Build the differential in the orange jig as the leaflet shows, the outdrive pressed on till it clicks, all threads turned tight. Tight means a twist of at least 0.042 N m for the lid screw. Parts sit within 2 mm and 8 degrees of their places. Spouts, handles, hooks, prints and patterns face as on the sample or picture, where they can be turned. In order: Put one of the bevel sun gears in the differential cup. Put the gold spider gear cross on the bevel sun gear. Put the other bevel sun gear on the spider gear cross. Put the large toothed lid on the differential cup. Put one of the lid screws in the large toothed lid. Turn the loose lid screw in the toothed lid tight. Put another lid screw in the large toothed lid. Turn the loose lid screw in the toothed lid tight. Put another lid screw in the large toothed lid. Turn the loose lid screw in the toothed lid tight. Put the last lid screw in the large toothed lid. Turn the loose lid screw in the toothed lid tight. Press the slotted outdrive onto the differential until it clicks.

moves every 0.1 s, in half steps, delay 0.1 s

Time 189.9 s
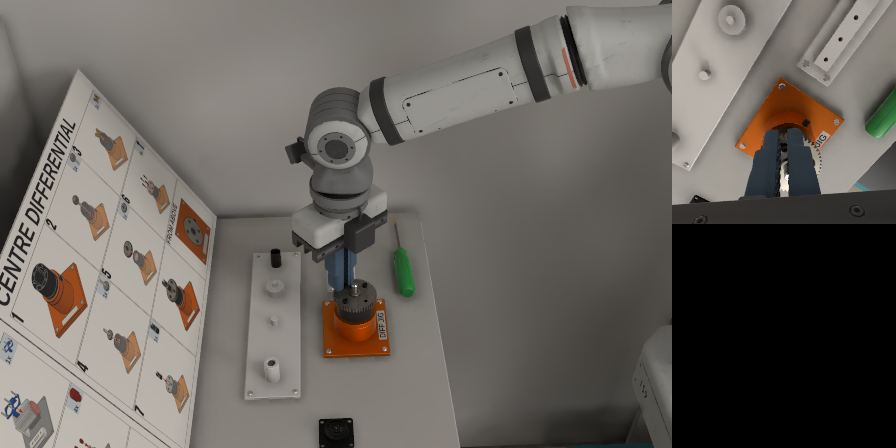C540 R498683434500600500589500546006e586595426

R507500502499600498500
R507500502500572500510
R502500501500510500504
R501500502500450500500
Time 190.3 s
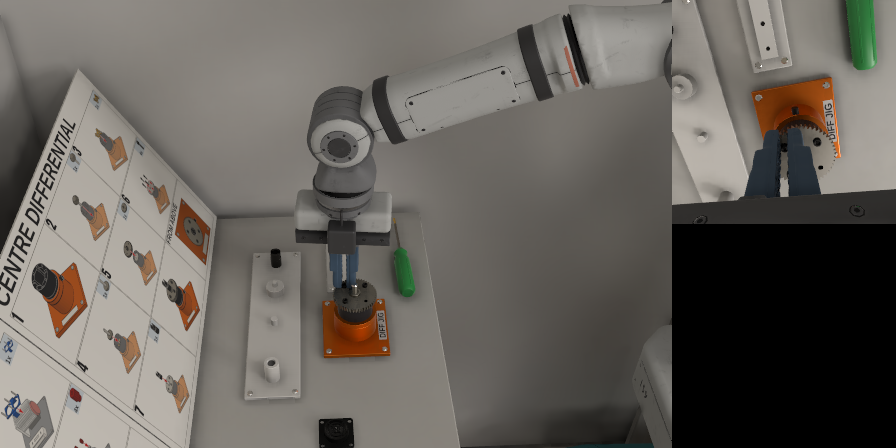C540 R499683434499600500599501487006e587595426

R496498501502408499500
R493498498502386499500
R494500495500378500500
R496500495500378500500
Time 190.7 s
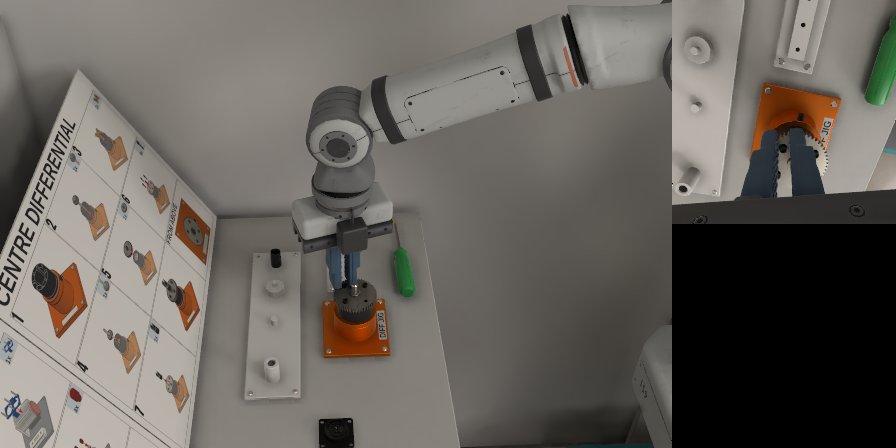C540 R498683434500600500585500552009e586596426

R496500493500380500500
R496500493500380500500
R498500494500382500500
R500498494502396499491
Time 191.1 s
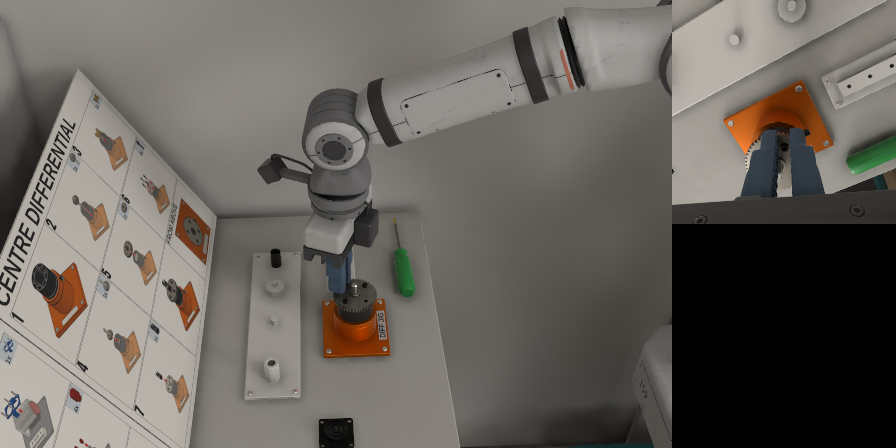C540 R497684433500600500514500599009e585596425

R501498496502442499500
R500500500500494500500
R501500504498548501500
R502500506500588500500
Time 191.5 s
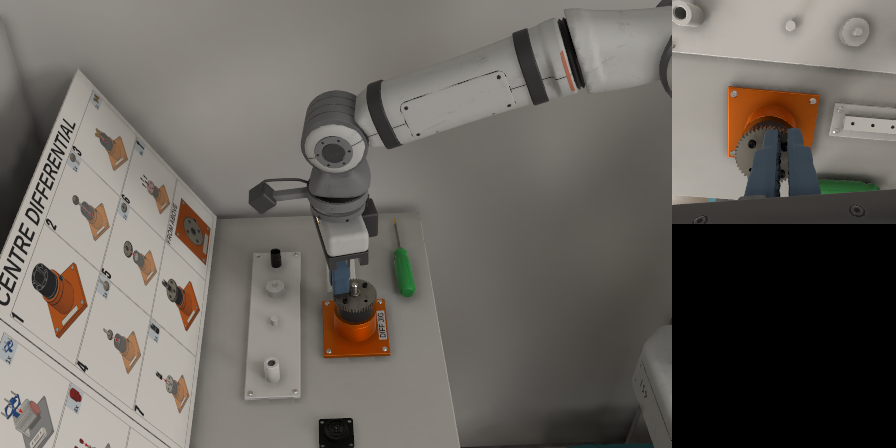C540 R497683432500600500485500599005e585596425

R502500508500610500500
R504500507500618500500
R506500506500620500500
R506500506500622500500
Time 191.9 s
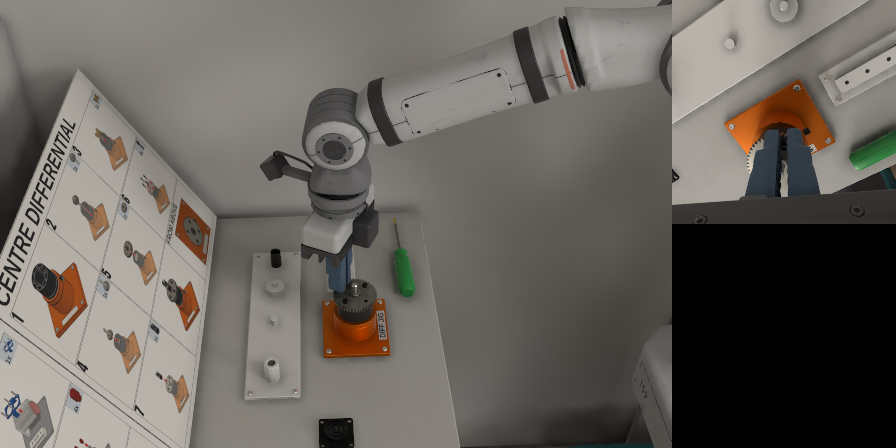C540 R497683433500600500560500580005e586596426

R508500506500622500500
R507500504500618500500
R507500502500600500500
R507500502500570500510
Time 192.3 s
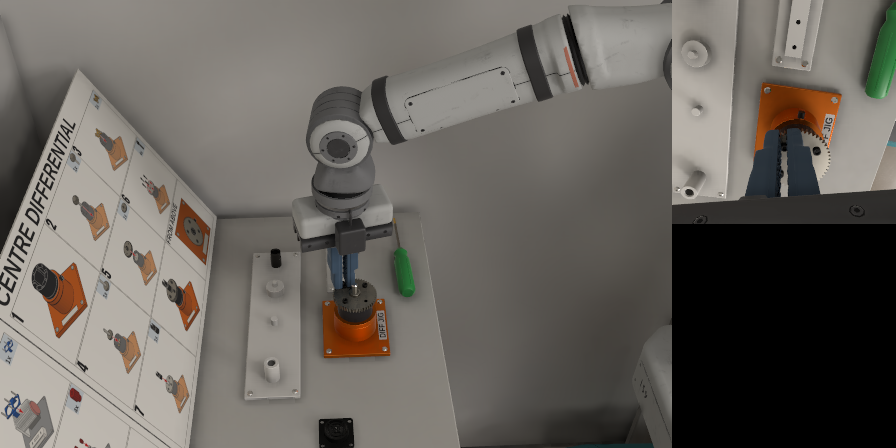C540 R498683434500600500600500507005e587595426

R502500501500510500505
R501500502499450498500
R496500499500408500500
R493500498500388500500
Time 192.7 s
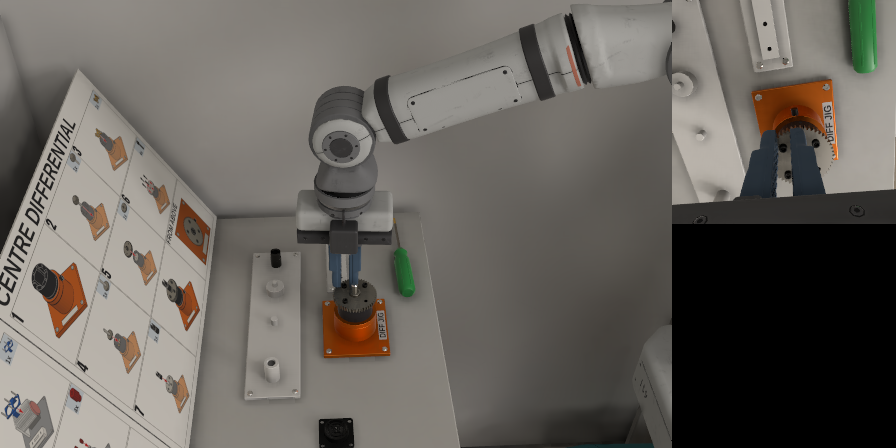C540 R499683434500600500599500512010e587595426

R494500495500380500500
R494500495502378499500
R496500495502378499500
R498500494500380500500
